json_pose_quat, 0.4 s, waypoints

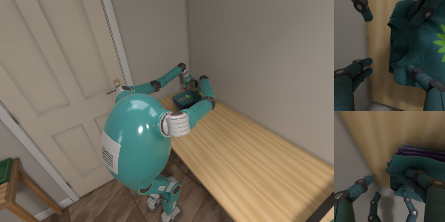R 702 107 846, 37 43 -83, -92 27 -27, 69, tips 0 -45 145, 12 41 147, -12 43 146. L 729 207 849, 25 -27 -93, -90 27 -33, 70, tips 0 45 146, 12 -43 147, -12 -43 146. Base. Camera -355 -696 1654, 51 63 -59, 71 -70 -12
{"right": {"position": [0.702, 0.107, 0.846], "rotation": [0.289, -0.600, 0.744, 0.054], "gripper": 0.069, "thumb": [0.000, -0.045, 0.145], "index": [0.012, 0.041, 0.147], "middle": [-0.012, 0.043, 0.146]}, "left": {"position": [0.729, 0.207, 0.849], "rotation": [0.026, -0.573, 0.798, -0.185], "gripper": 0.070, "thumb": [0.000, 0.045, 0.146], "index": [0.012, -0.043, 0.147], "middle": [-0.012, -0.043, 0.146]}, "base": [0.000, 0.000, 0.000]}

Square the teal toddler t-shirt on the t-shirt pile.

{"right": {"position": [0.708, 0.105, 0.850], "rotation": [0.299, -0.602, 0.739, 0.037], "gripper": 0.070, "index": [0.012, 0.042, 0.147]}, "left": {"position": [0.735, 0.205, 0.852], "rotation": [0.034, -0.571, 0.796, -0.197], "gripper": 0.071, "thumb": [0.000, 0.044, 0.146]}}
